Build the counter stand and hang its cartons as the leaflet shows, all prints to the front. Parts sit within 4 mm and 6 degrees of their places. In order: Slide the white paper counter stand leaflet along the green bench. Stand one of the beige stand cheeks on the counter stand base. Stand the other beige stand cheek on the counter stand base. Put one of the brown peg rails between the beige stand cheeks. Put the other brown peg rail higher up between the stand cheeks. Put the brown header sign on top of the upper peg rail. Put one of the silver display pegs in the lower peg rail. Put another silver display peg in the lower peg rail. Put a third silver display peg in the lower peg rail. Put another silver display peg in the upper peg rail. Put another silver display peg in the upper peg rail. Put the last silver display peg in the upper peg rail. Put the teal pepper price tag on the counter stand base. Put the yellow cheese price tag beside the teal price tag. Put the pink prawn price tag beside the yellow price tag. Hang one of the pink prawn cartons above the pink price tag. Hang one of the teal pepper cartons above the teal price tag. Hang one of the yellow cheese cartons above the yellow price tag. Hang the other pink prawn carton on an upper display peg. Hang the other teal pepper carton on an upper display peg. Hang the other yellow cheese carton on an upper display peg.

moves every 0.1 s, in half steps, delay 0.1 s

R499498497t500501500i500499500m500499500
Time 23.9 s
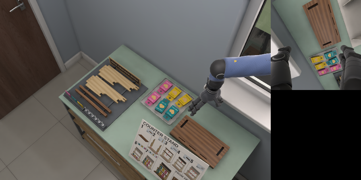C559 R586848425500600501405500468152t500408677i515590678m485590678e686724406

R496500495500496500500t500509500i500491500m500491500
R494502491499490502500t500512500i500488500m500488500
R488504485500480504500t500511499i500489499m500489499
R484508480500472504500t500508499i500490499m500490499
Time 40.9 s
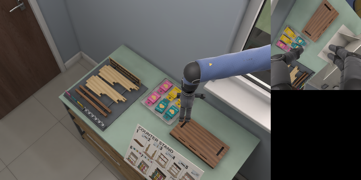C559 R551823407500600500487500401079t500449676i515550678m485550678e653702400

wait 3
E492499
E472498
E443496
E411494
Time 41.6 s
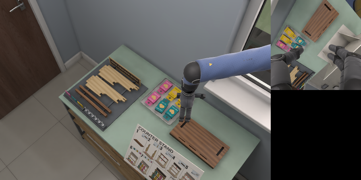C559 R551823407500600500487500401079t500449676i515550678m485550678e653702400

E382492
E359490
E344489
E339489
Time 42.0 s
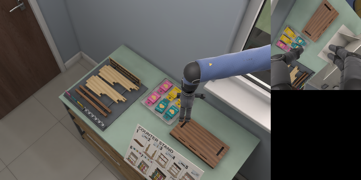C559 R551823407500600500487500401079t500449676i515550678m485550678e653702400

E344490
E359491
E382492
E411494
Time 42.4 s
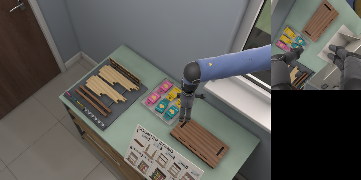C559 R551823407500600500487500401079t500449676i515550678m485550678e653702400

E446496
hold
hold
hold
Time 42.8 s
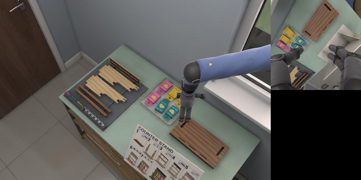C559 R551823407500600500487500401079t500449676i515550678m485550678e653702400

hold
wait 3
B499504498
B497511495
B496520492
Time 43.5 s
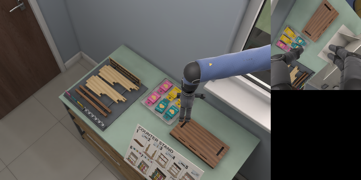C559 R551823407500600500487500401079t500449676i515550678m485550678e653702400

B494529488
B492538485
B490545482
B489552479
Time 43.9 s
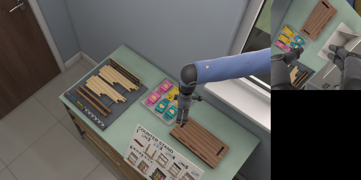C559 R547823404500600500483500401079t500449676i515550678m485550678e648702393

B488558476
B487563474
B486566473
B485569472
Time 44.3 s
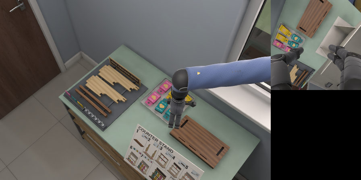C559 R538823398500600500477500403079t500449676i515550678m485550678e638702380

B485571471
B485571471
B486570472
B486567473
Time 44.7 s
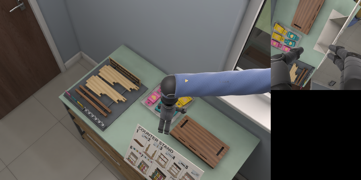C559 R526823390500600500469500405079t500449676i515550678m485550678e625702365

B487563474
B488559476
B489554478
B490547481
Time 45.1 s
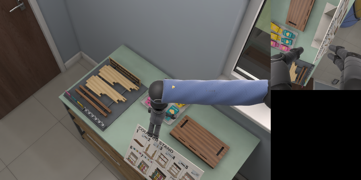C559 R515823385500600500462500408079t500449676i515550678m485550678e611702352

B491539484
B493530487
B495521491
B497513495
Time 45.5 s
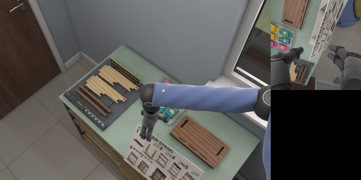C559 R507823382500600500457500410079t500449676i515550678m485550678e602702344

B500506498
B503508496
B506516492
B509525486
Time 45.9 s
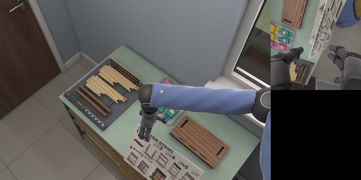C559 R506823382500600500456500410079t500449676i515550678m485550678e600702343

B512534482
B515543477
B518551473
B520557470
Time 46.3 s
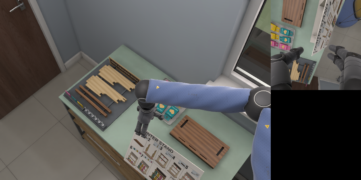C559 R502823388500600500451500413079t500449676i515550678m485550678e593702344

B522561468
B524564467
B524566466
B524566466
